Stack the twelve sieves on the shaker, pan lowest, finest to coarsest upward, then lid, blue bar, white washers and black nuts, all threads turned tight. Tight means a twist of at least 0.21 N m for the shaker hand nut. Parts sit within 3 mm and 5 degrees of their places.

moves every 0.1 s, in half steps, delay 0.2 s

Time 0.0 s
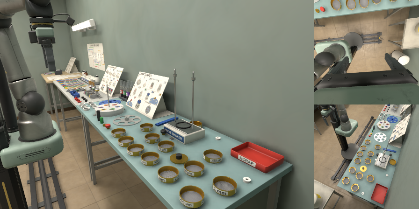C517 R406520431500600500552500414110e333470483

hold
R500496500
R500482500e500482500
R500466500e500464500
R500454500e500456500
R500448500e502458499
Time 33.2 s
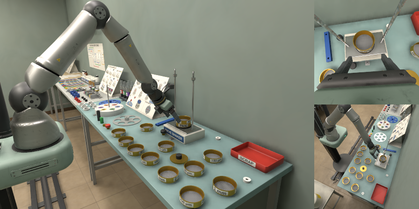C517 R513597499551582526545500411092e437473464

R421524450500530500503
R421526450497532499500
R422526449497532499500
R422524449500534500500
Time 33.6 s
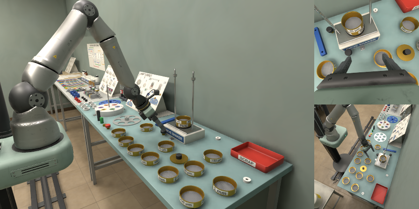C517 R496602487556582514524501403095e425472474

R422524449500534500503
R424524452498532501500
R429522456498530501500
R445516465500524500500
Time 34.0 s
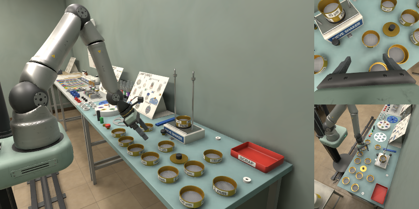C517 R478607476558582500499500400098e414474482

R462512475500516500500
R481508486
hold
hold
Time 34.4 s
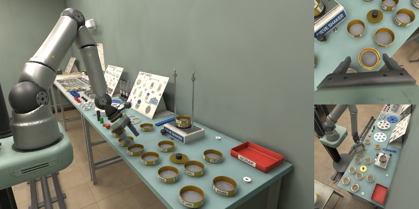C517 R468611469557582490483500401098e410476486

hold
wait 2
R498500501500502500500
R499500503
R499500503500500500500
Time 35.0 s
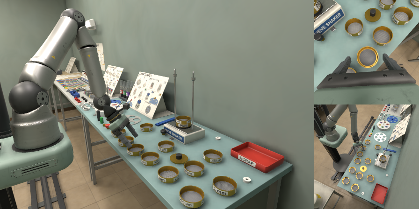C517 R468611469557582490483500401098e410476486

hold
hold
R506512498500496500500
R512526497500494500500
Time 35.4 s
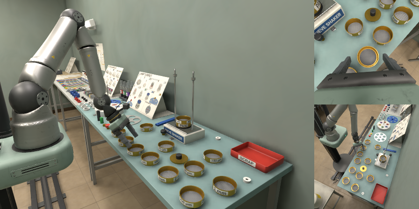C517 R467611469557582490482500402098e409476486

R514532496500494500500
R509532496500496500490
R507530496e526530517
R503526498
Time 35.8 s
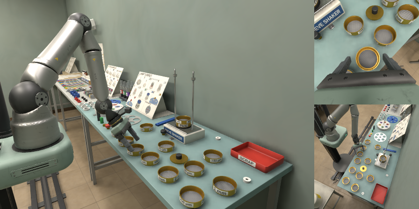C517 R470617468557582492486500401096e418482488

R500514500
hold
hold
R500500500500498500460
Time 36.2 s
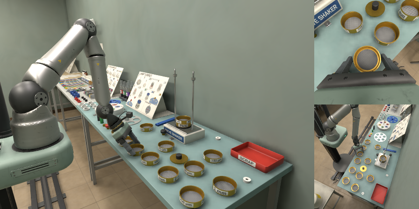C517 R470621468557582492486500401088e420485491

R500500500500498500460
R500500500500500500460
R500500500500500500490
R500500500500500500490
R500500500500500500490
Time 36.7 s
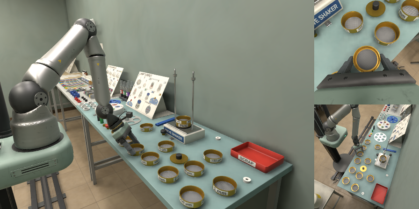C517 R470621468557582493487500401079e420485490

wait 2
R503480501
R508456504
R523438516500494500500
R541430528500486500500
R558436540500476500500
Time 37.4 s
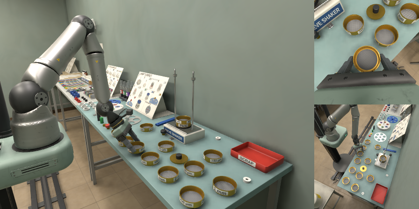C517 R473612470557582494489500401079e416478485

R569446550500468500500
R579458557500466500500
R583466560500468500500
R586470560500468500500
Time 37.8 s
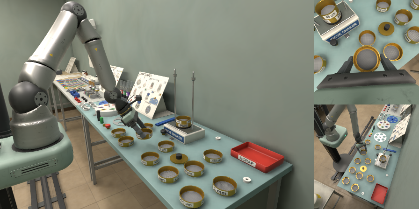C517 R485601479557582504508500400079e418469475

R587472562502468499500
R584474561502468499500
R584476561500470500500
R586480560500472500500
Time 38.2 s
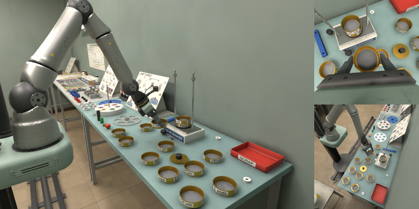C517 R506594494554582520534500406079e430469466

R585484559502478499500
R580488555502488499500
R567494546
R546504532
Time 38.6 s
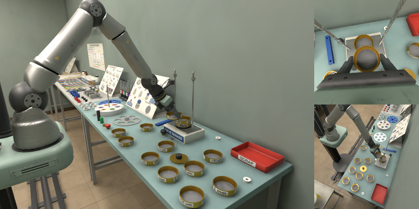C517 R523591505550582527548499412079e443475460

R526512517
R512518507
R504518502
R500512500
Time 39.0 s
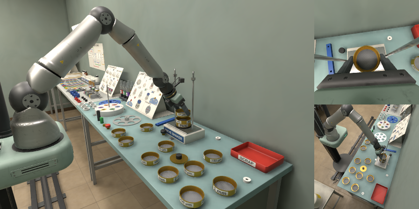C517 R531592511550582528549500413079e447480463

hold
hold
hold
hold
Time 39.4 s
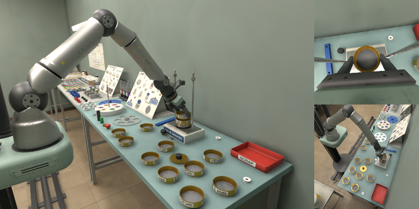C517 R532594511550582528549500413079e448481463

R498502501
R497506502
R498508501
R500510500
R501510502
R501510502
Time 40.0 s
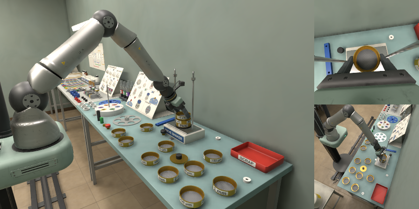C517 R531596511550582528549500413079e448482464

hold
R499502498
hold
hold
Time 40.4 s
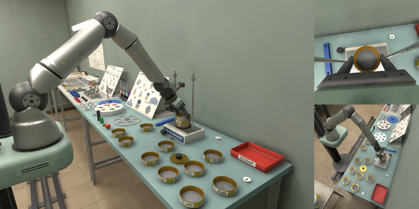C517 R532597512550582528549500413079e449483464

hold
R500502500499500503510
R500502500499500503509
hold
hold
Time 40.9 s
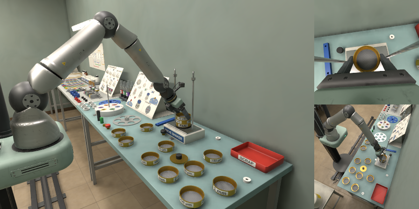C517 R531597512550582528549500413089e449483464

hold
R500500500
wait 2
R484486491
R468472481
R455468465502504499500
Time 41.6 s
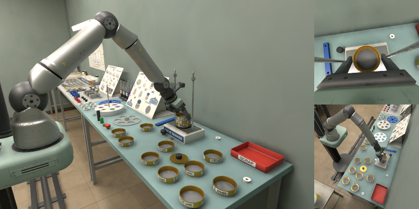C517 R531597511550582528549500413088e448481463

R453478447500510500503
R469496422500518500500
R490514403500524500500
R507526392500524500500
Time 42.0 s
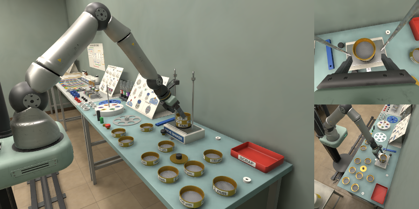C517 R521592499552582525542500409091e441473460

R511528391498522501500
R512530393498524501500
R514530395500526500503
R514528395500528500500
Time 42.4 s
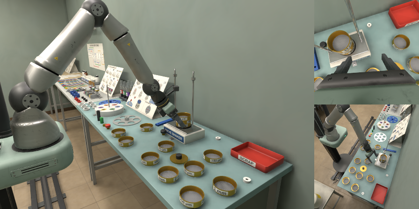C517 R523598476555582515525500403091e444473456

R512530393500528500503
R512530393500528500500
R512528393500528500500
R510528397498526501500
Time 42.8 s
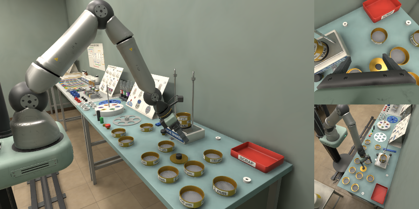C517 R527604452557582503504501400096e450476451

R512526403499526498500
R510522421499520498500
R506514448500514500500
R502506474
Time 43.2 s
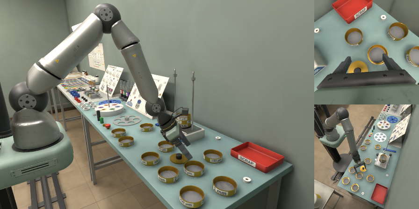C517 R529610432557582492486500401096e457481445

R500502493
hold
hold
hold
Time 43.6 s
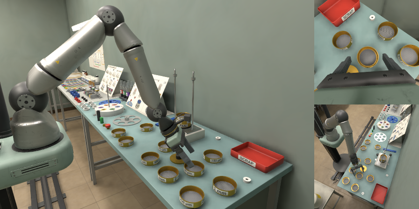C517 R529611428557582490483500401096e458481444

R506510498500494500500
R511522495500486500500
R513528494500484500500
R511530498500484500492
R507532500
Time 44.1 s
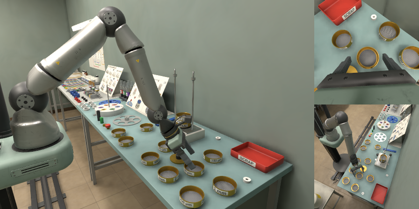C517 R531614427557582494489500401096e462484439

R505532497
R502518499
R499506498
hold
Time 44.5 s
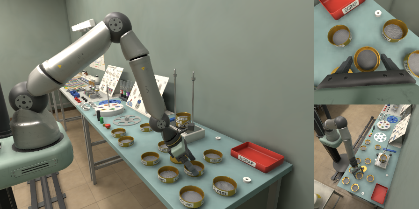C517 R532621427557582497495500400088e466489437

R500500500500500500460
R500500500500500500460
R500500500500500500460
R500500500500500500490
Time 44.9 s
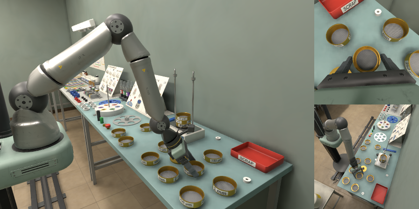C517 R532621427557582497495500400079e466489437

R500500500500500500490
R500500500500500500490
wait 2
R501478504
R498454511500498500500
R494434531500494500500
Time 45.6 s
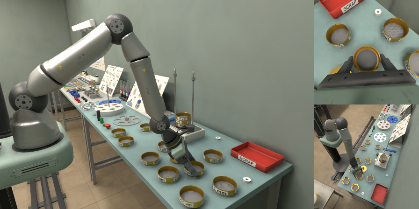C517 R532618428557582497495500400079e465487437

R491428554500488500500
R485434578498482501500
R482446592500480500500
R481460602500478500500
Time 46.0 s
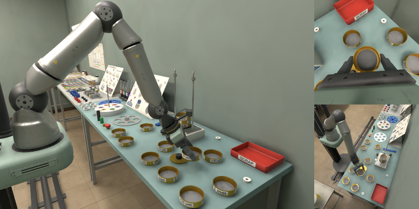C517 R529603441557582503505500400079e455476440

R481468604500478500500
R481470604500478500500
R481472604500478500500
R479472605500478500500
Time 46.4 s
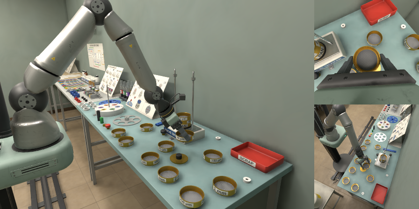C517 R525597461556582511520500402079e446471447

R479472605500478500500
R485472607502478499500
R492472607502478499500
R505476605500478500500
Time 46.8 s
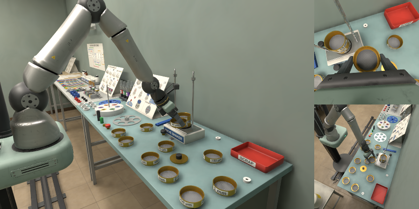C517 R521590487553582522538500407079e440469454

R522480601500480500500
R541486586500488500500
R549492566
R539502541
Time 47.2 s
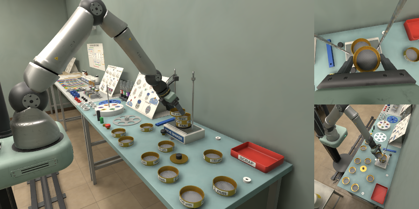C517 R527586508550582527548500412079e442473459

R527510518
R512516504
R504518499
R500512500
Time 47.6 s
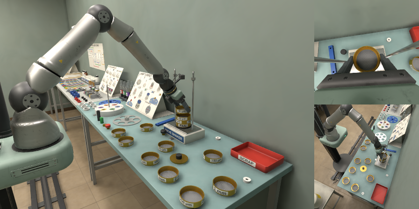C517 R532589512550582528548500412079e446478462

hold
hold
hold
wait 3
R499500498
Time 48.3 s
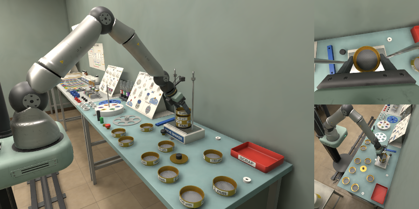C517 R532590512550582528548500412079e446479462

hold
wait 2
R500504500
R500508500
R501510502
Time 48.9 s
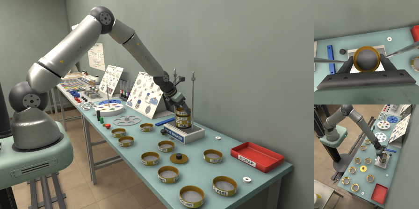C517 R532590512550582528548500412079e446479462

R501508502
R500508500
R500510500
hold
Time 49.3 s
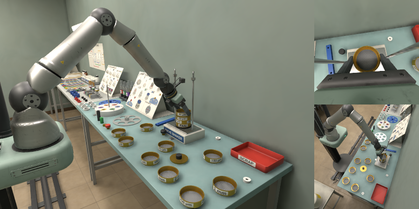C517 R532592512551582528548500412079e447480463

hold
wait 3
R499502498500500500510
R499502498500500500509
hold
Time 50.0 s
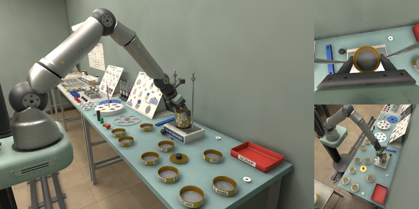C517 R532593512550582528548500412079e447480463

hold
hold
hold
R487488492
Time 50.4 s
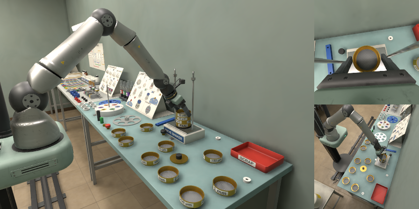C517 R532593512550582528548500412088e447480463

R470476484500498500500
R446468476500496500500
R427474474500496500500
R412494487500492500500
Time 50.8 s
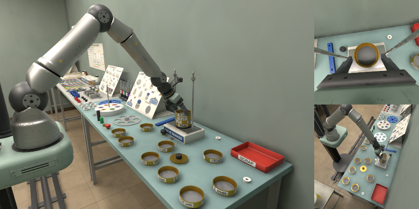C517 R523588508550582529550500413088e443474460

R402516501498488501503
R401528511498486501500
R401528514500488500500
R401530514500488500500
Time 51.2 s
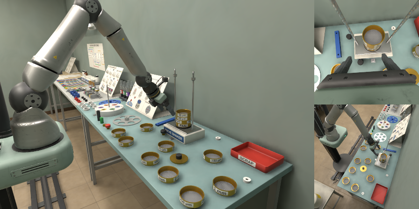C517 R505590508548582532556500417091e433468460

R402532515500488500500e463498532
R402532515500486500500e465502533
R402532515500486500504e466504532
R402532515500486500500e466506532
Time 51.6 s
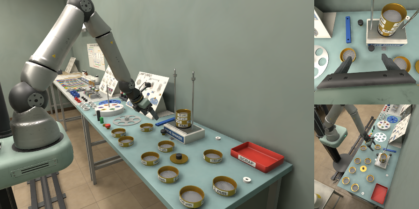C517 R483597511545582537564500423091e425467467

R402532515498486501500e467508534
R402530515499484503500e466510535
R402530515501484502500e465514538
R405530516500486500500e465516538
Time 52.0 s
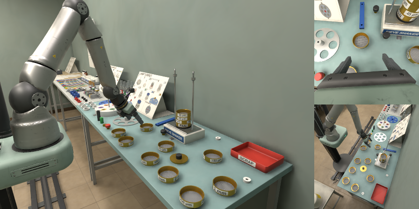C517 R461604514540582541572500431095e417469474

R414528515500488500503e464518536
R432522510500490500500e471516529
R451516506500492500500
R474508505
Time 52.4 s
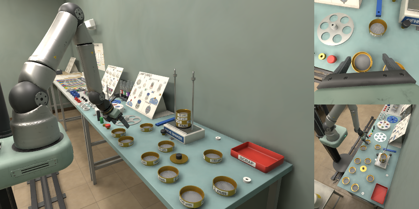C517 R441610517536582545579500438098e410472482

R492502503
hold
hold
hold
R502510503500494500500
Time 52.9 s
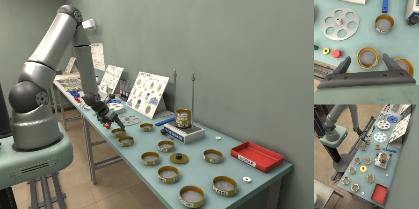C517 R439611517535582546579500439098e408473483

R506522506500488500500
R507530507500486500500
R504532507500486500490
R502532503
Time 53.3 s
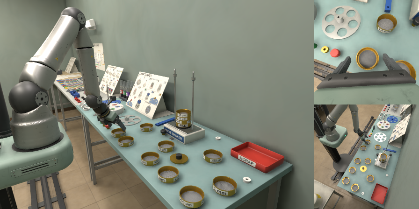C517 R440615518532582548583500445098e413477486

R504528502
R501518502
hold
hold
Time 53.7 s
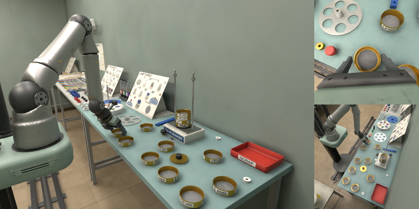C517 R441621519530582549585500448088e416482490

R500498500500500500460
R500500500500500500460
R500500500500500500460
R500500500500500500490
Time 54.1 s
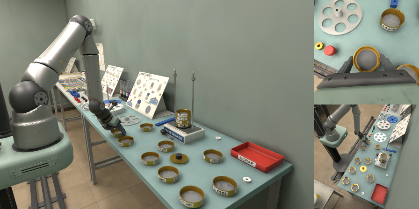C517 R441621519530582549585500448079e416482490

R500500500500500500490
R500500500500500500490
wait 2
R503480498
R509456496
R527436494500504500500
R547428490500508500500
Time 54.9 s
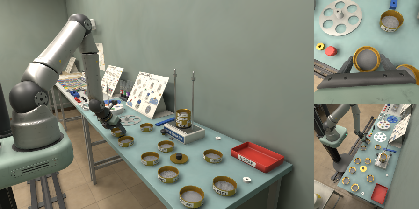C517 R442616518530582549585500448079e415478486

R568432486500514500500
R581442481500518500500
R593454481500518500500
R596462479500518500500
